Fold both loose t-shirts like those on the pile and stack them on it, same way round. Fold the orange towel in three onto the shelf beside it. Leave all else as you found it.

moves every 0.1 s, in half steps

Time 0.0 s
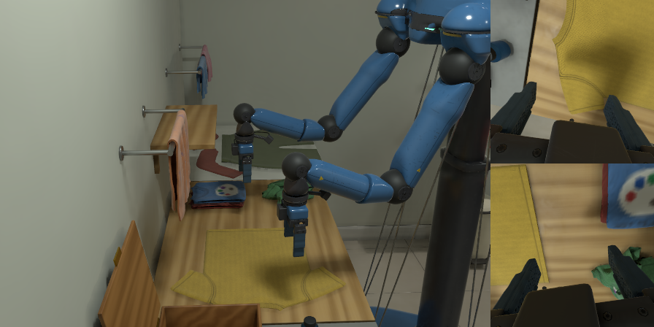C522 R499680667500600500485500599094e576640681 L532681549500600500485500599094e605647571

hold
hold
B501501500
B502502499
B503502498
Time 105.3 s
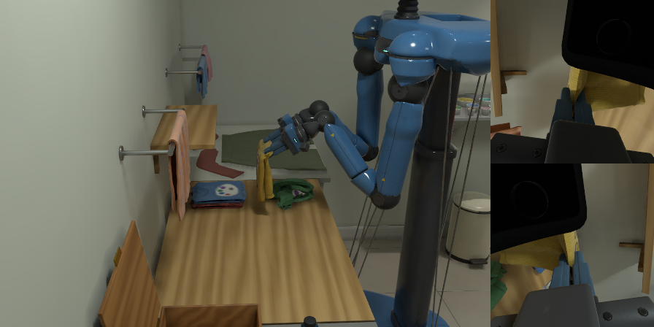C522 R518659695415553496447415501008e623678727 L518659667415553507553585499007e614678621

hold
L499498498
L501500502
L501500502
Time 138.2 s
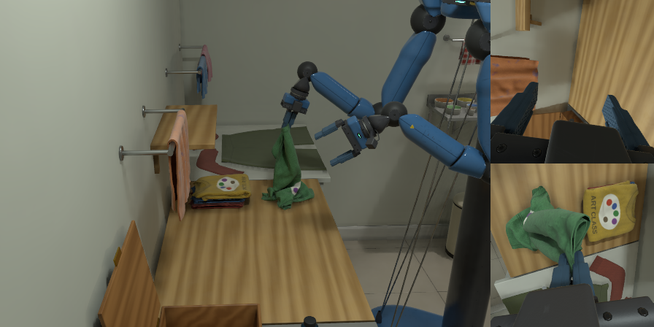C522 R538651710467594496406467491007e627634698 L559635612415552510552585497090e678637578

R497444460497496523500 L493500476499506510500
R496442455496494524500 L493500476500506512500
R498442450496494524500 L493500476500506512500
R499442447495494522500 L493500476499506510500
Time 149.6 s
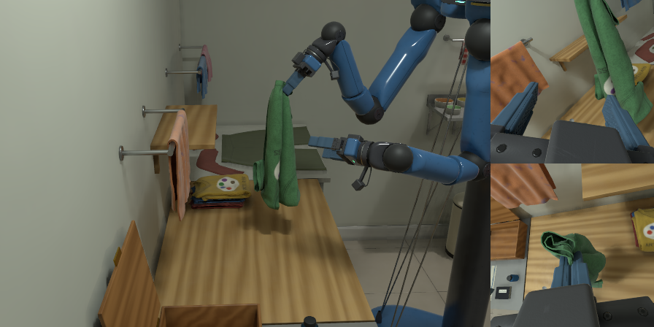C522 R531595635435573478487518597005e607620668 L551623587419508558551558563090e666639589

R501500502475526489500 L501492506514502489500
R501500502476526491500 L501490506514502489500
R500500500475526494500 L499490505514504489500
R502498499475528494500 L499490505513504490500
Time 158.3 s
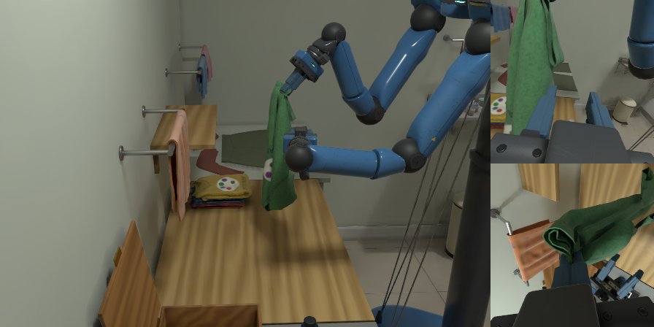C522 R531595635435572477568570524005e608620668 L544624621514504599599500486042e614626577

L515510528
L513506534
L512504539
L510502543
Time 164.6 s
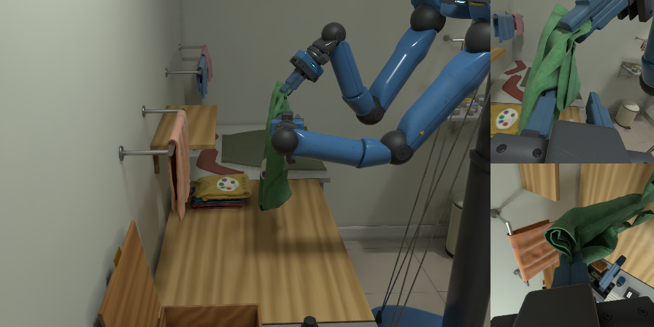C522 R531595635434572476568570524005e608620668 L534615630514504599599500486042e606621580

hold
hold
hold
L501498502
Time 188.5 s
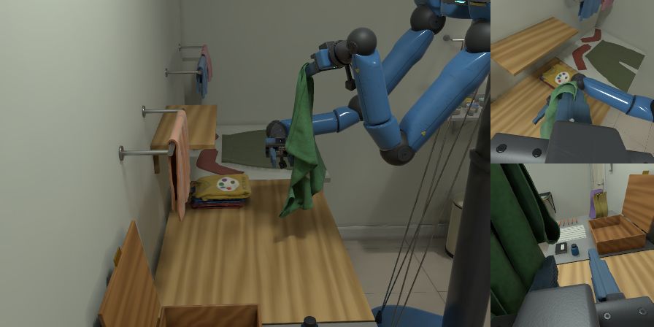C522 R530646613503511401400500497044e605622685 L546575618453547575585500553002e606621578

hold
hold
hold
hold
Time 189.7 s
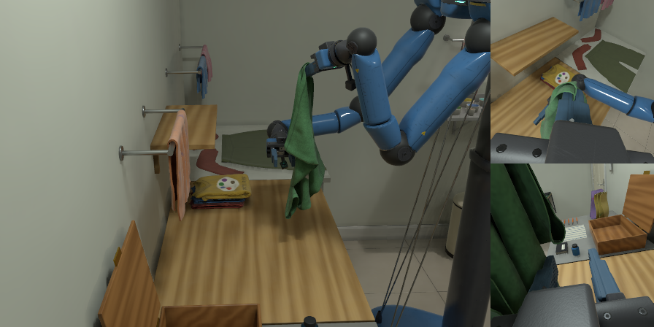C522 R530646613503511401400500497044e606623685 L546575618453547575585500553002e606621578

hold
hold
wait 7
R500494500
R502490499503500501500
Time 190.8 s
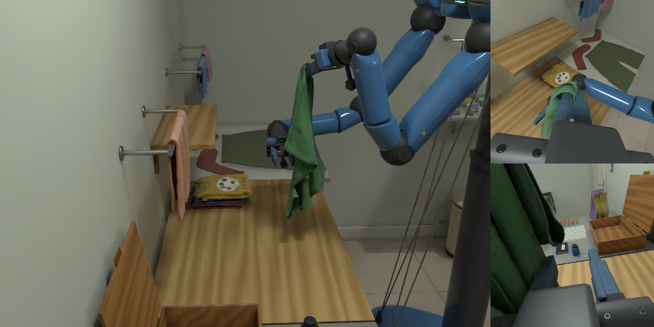C522 R530645613503511401400500497044e606623685 L546575618453547575585500553002e606621578

R502486499
R503484498503500501500
R502480496503500501500
R502478496504500500500
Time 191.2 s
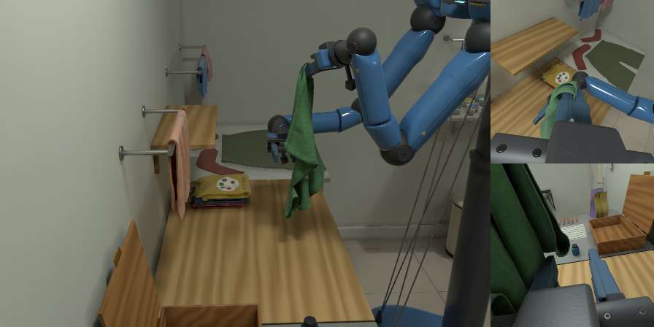C522 R531641613503513401400500497044e607624685 L546575618453547575585500553002e606621578

R502478499
R502478499503500501500
R502480496503500501500
R502482496504500500500
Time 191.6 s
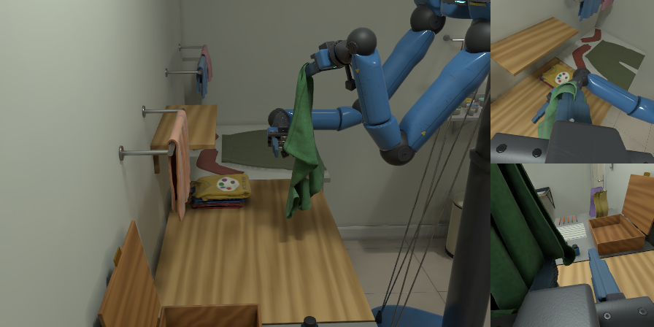C522 R531637612503516401400500497044e608624684 L546575618453547575585500553002e606621578

R502486499
R502488499
hold
hold
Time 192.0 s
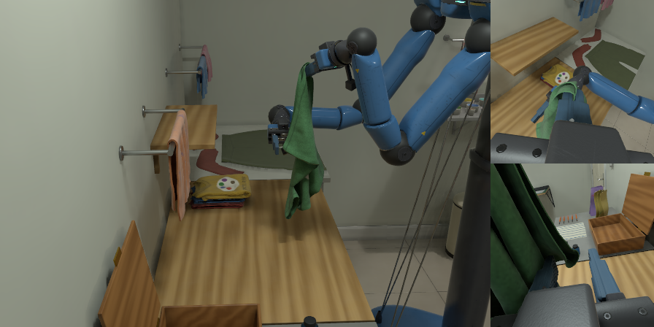C522 R531635612503517402400500497044e608624684 L546575618453547575585500553002e606621578

hold
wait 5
R503496498500500500491
R508494498500500500483
R510496497
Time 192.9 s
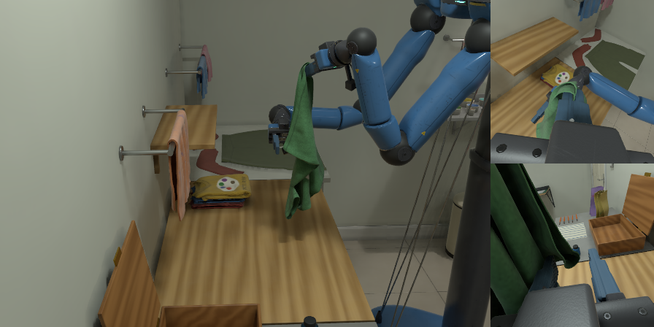C522 R532635612503517402400500497044e609625684 L546575618453547575585500553002e606621578

R510496497500500500479
R508496498
R508496498500500500491
R509498499
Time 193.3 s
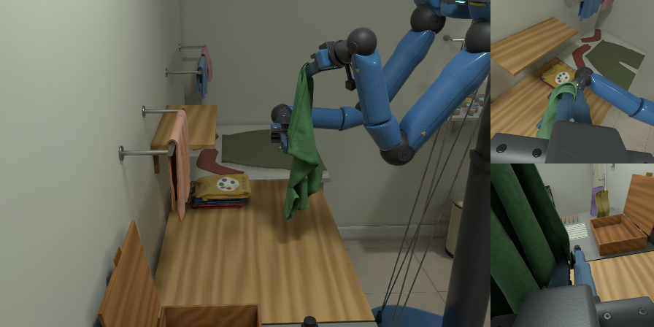C522 R534634611503517402400500497007e610626684 L546575618453547575585500553002e606621578

R507500500500500500495
R507500500
R507498500
R505498501
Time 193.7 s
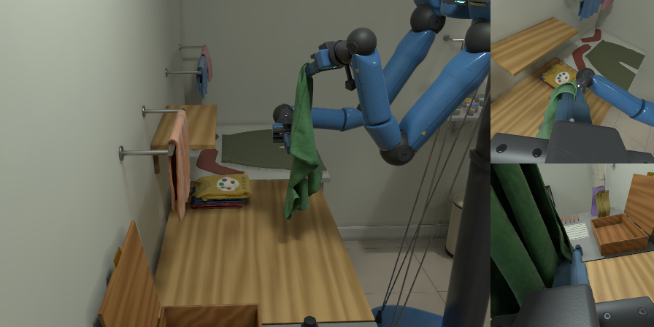C522 R535634611503517402400500497003e612627684 L546575618453547575585500553002e606621578

hold
hold
hold
hold
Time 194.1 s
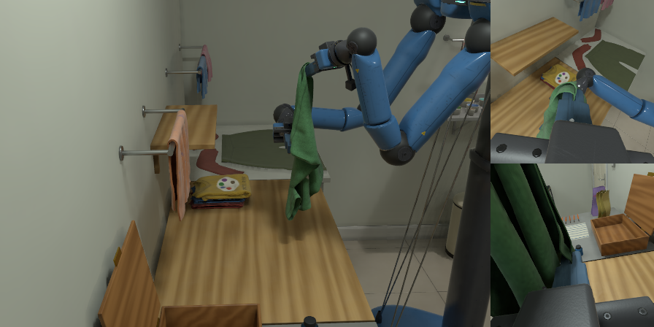C522 R535634611503517402400500497003e612627684 L546575618453547575585500553002e606621578

hold
hold
hold
hold
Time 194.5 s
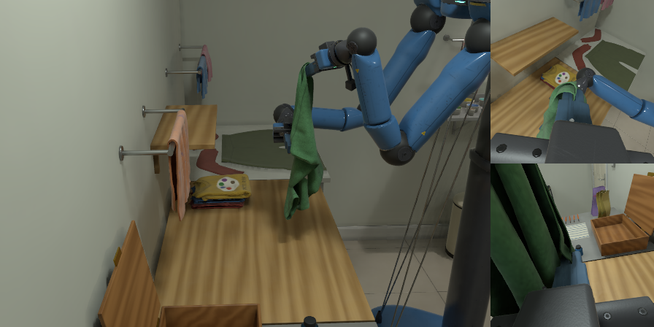C522 R535634611503517402400500497003e612627684 L546575618453547575585500553002e606621578

hold
hold
hold
hold
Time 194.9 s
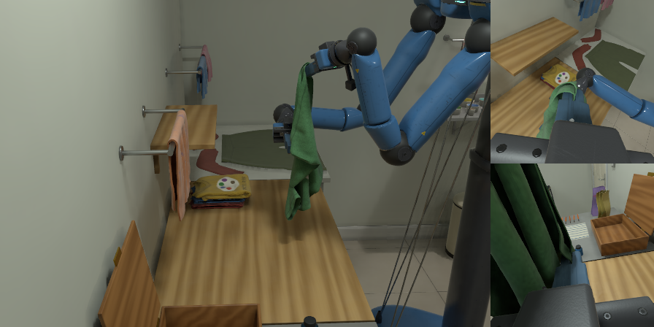C522 R535634611503517402400500497003e612627684 L546575618453547575585500553002e606621578

hold
hold
hold
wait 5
R498496508502502503500 L499500494497500502500
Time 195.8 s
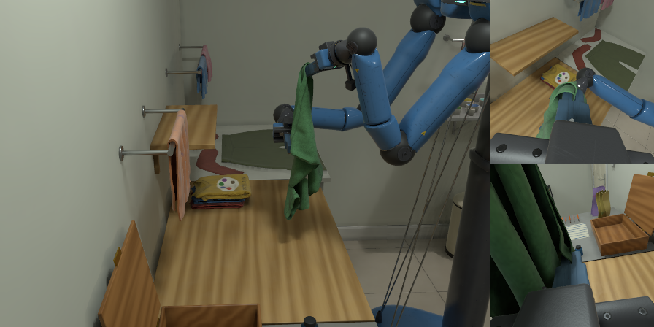C522 R535634611503517402400500497003e612627684 L546575618453547575585500553002e606621578

R494492518504506507500 L499502487496500505500
R493490523505508509500 L500504484495498508500
R494490525503508510500 L499504482493498509500
R491488528503510510500 L497502479492498510500
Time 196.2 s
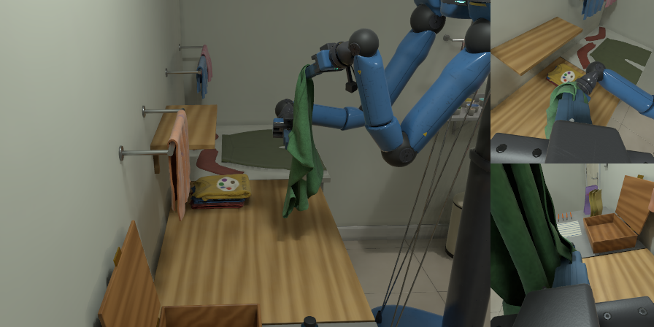C522 R534632616497520402400494502003e614628686 L546576614451548573584506553002e607621577

R489486532504512511500 L498504478492498510500
R490484534506512513500 L497506476490498511500
R491482536507514512500 L496504474489498513500
R489480537507514512500 L497504472489498513500
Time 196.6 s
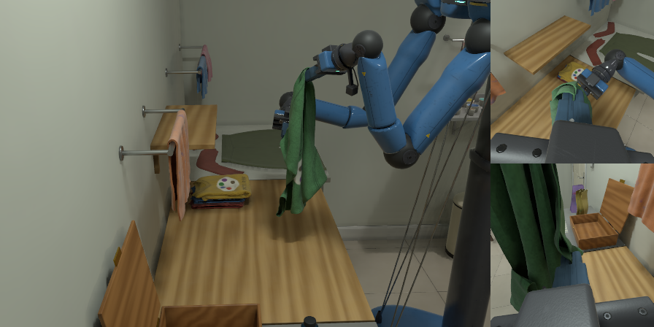C522 R532629622487523404401486510003e618630689 L545577610446548569583516553002e608622575

R491480536507514515500 L497506472489498513500
R491478536508516516500 L496508470488498514500
R490478534508516516500 L496508470488498514500
R491476528508516516500 L496506470488498514500
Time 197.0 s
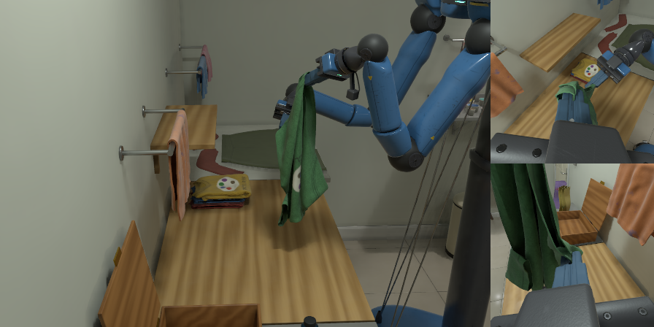C522 R530625630473527407405475520003e622632691 L544579603440548564580529552002e611624573

R493474523508518516500 L497506472486498515500
R495474519512516516500 L497508472484498516500
R497474514518512515500 L497510472483500515500
R500474512523508514500 L496510474483502510500
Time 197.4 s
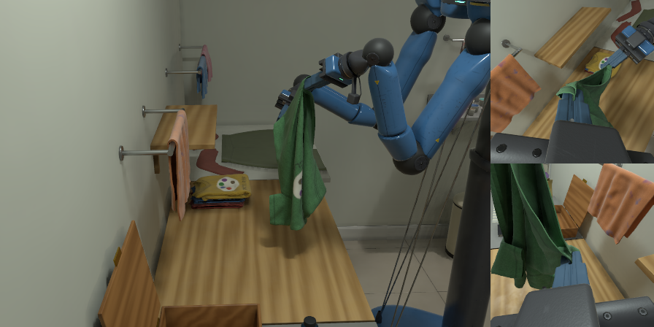C522 R528619636458531415413460528003e625633691 L543581596434548558575545548002e614625572

R502472511523506514500 L496512474480504510500
R502472511523506514500 L495512473480504510500
R503472510524508513500 L498512473481504511500
R506472510523508512500 L499510475481504511500
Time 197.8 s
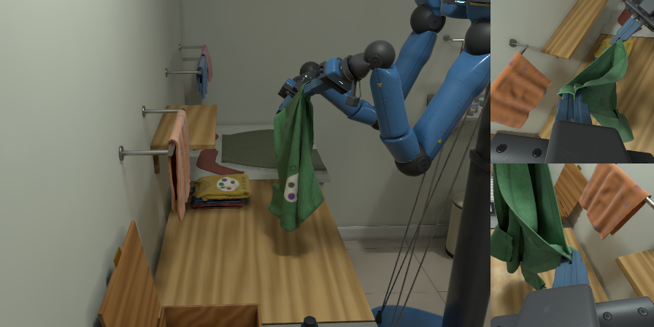C522 R528613638450541424419446524003e624633690 L542584590432551553572557539002e615626570

R509470511522506513500 L499510475480502510500
R510470508523506514500 L497510476480502510500
R510472508523508514500 L497510479483504510500
R510472508522506513500 L498510480483504510500
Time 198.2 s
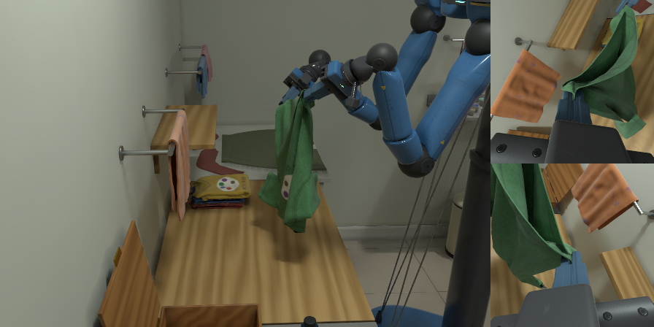C522 R530606641441548435427434518003e623632688 L541586585429553547568567528002e617627570

R511472507521506511500 L498510480482502509500
R511472507521506511500 L498508480484502508500
R513474506518506510500 L499508482485502509500
R513474506518506510500 L498508485485502509500
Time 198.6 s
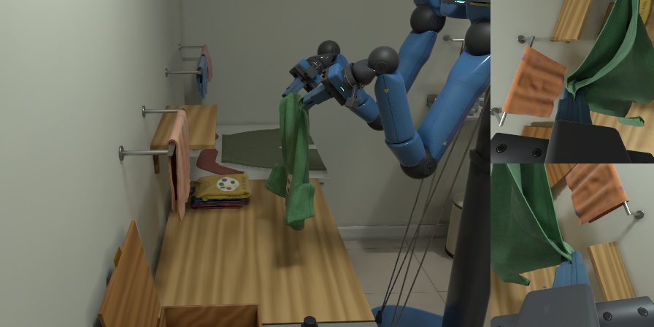C522 R533600642434552445433426511003e621631685 L541589581426554541564575517002e619628570

R515476505518504510500 L499508487486504508500
R514476503515504510500 L500508488488502507500
R512478504514504508500 L499508491490502506500
R512480504513504506500 L498506492489502504500
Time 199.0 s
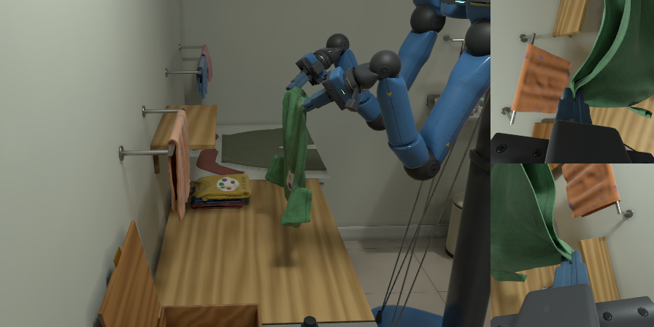C522 R536595643429553454439421503003e620631683 L541590578424553538560579509002e621629570

R511482503511504507500 L498504492489502504500
R508484502510502505500 L499504494491502505500
R508486502508502505500 L500504496493502504500
R505492501 L501502497
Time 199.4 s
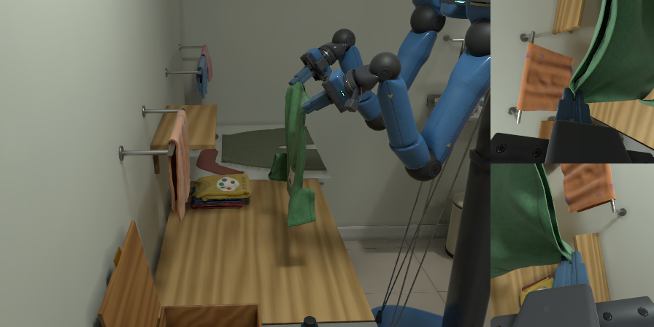C522 R538592644426553460442418499003e619630680 L540592577423553535558582502002e622630571

hold
hold
hold
hold
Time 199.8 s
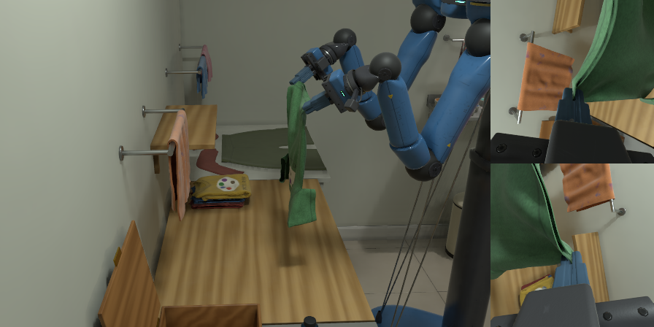C522 R538592644425553460442418499003e619630680 L540592576423554535558582502002e622630571

hold
hold
hold
hold
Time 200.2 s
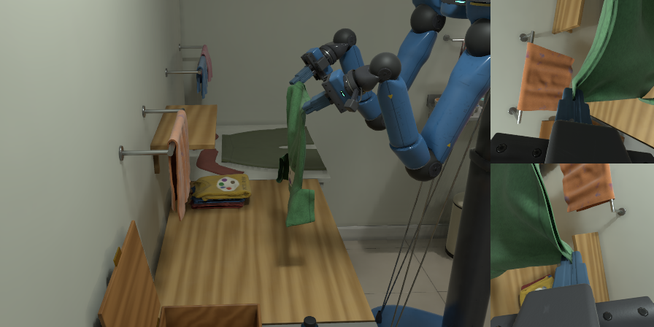C522 R538592644425553460442418499003e619630680 L540592576423554535558582502002e622630571

hold
hold
hold
hold
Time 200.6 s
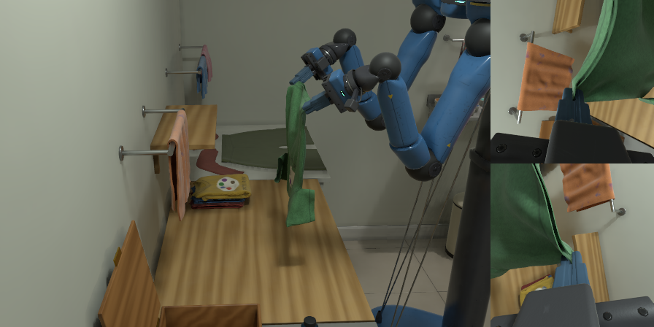C522 R538592644425553460442418499003e619630680 L540592576423554535558582502002e622630571

hold
B498501500
B491505500
R502498499501500502500 B481510501
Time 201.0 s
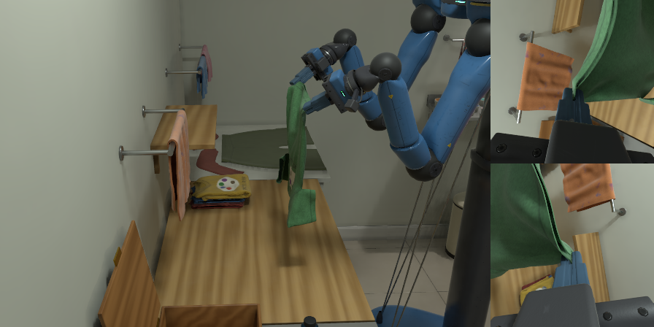C522 R538592644425553460442418499003e621630679 L540592576423554535558582502002e624630570

B471514501
B463518501
B457521502
B454523502
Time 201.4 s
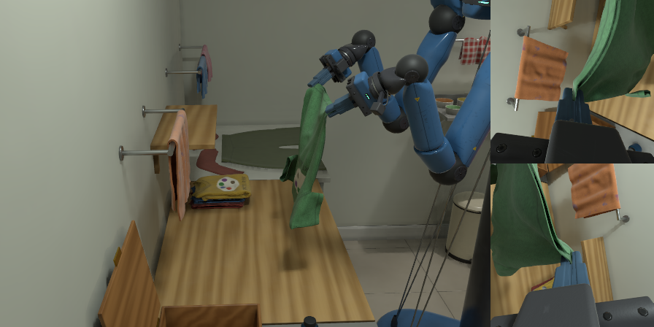C522 R555592635425553460443418498003e636630672 L557592568423554535558582502002e640630562

B453523502
B454523502
B458522501
B463519501
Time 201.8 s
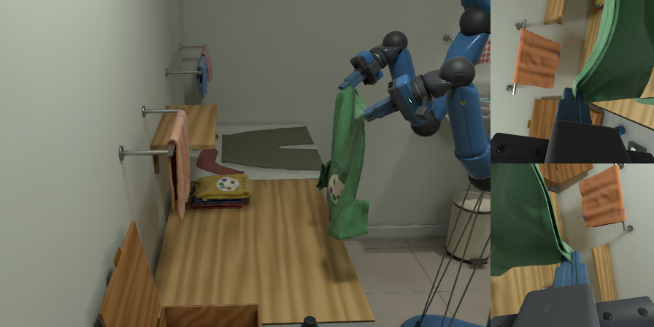C522 R576591625425553460443418498003e657630662 L579592557423553534558582502002e661630552

B469515501
B478511501
R496502505 B488506501
hold
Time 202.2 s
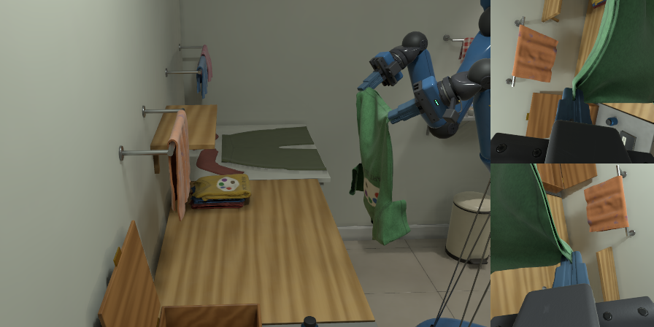C522 R587591619425553459443418497003e667630657 L591591552422553534557582503002e671630548

hold
hold
hold
hold
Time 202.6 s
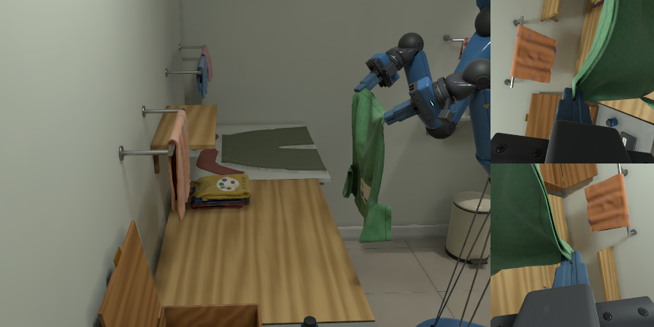C522 R585592620426553459443418498003e667630657 L588592553423554534558581502002e671630548

hold
hold
hold
hold
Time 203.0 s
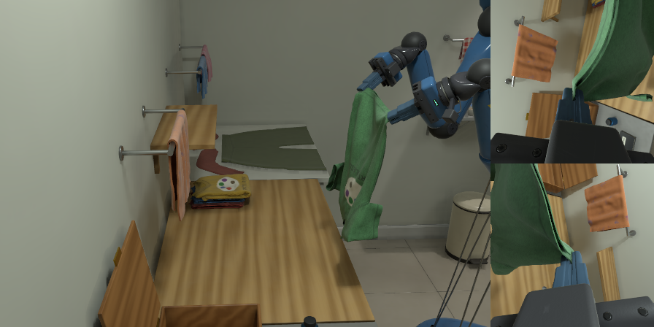C522 R586591619425553459443418497003e667630657 L590591552423553534558582503002e671630548

hold
hold
hold
hold
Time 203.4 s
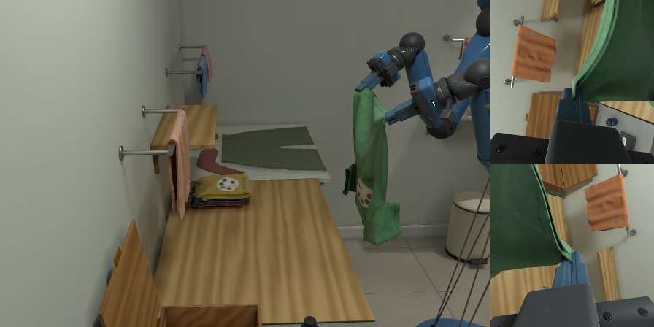C522 R585592620426553459443418498003e667630657 L589592553423554534558582503002e671630548

hold
hold
hold
hold
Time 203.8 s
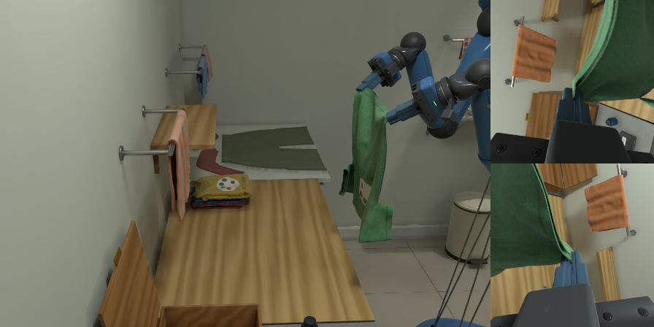C522 R586592620426553459443418498003e667630657 L589592552423554534558582503002e671630548

hold
hold
hold
hold
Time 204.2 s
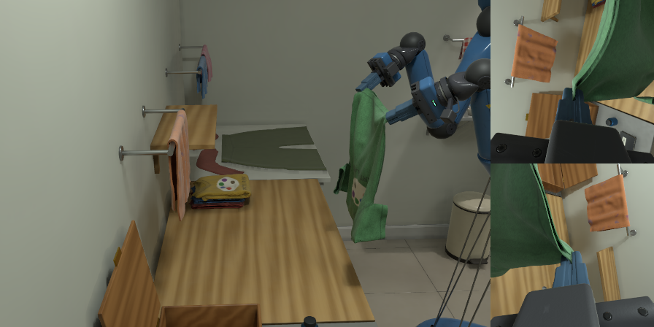C522 R586592620426553459443418498003e667630657 L589592553423554534558582503002e671630548

hold
hold
hold
hold
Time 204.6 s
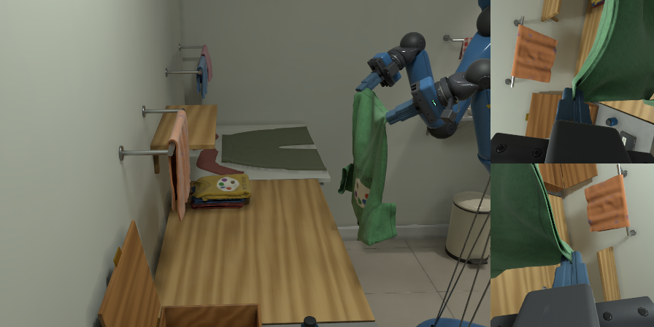C522 R586592620426553459443418498003e667630657 L589592553423554534558582503002e671630548

hold
hold
hold
hold
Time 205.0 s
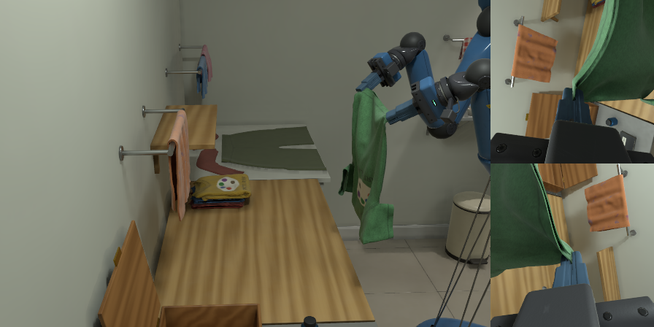C522 R586592620426553459443418498003e667630657 L589592552423554534558582503002e671630548

hold
hold
hold
hold
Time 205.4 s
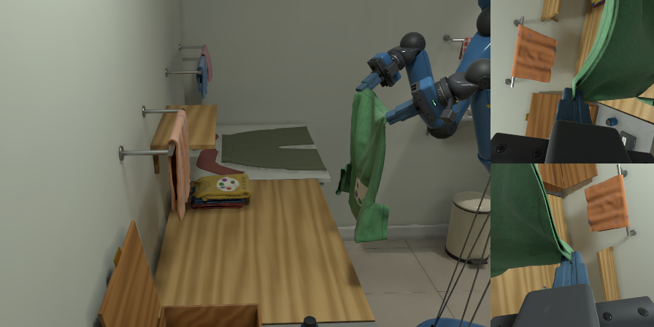C522 R586592620426553459443418498003e667630657 L589592553423554534558582503002e671630548

hold
hold
hold
hold
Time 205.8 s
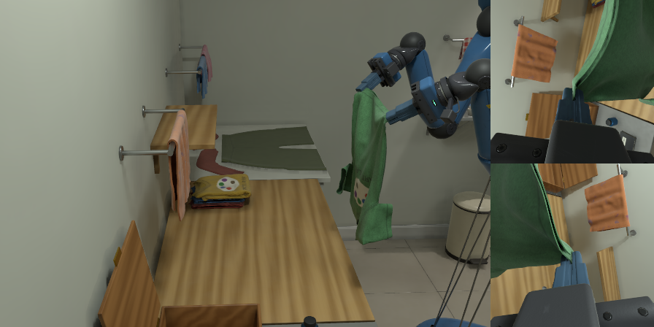C522 R586592620426553459443418498003e667630657 L589592552423554534558582503002e671630548

hold
hold
hold
hold
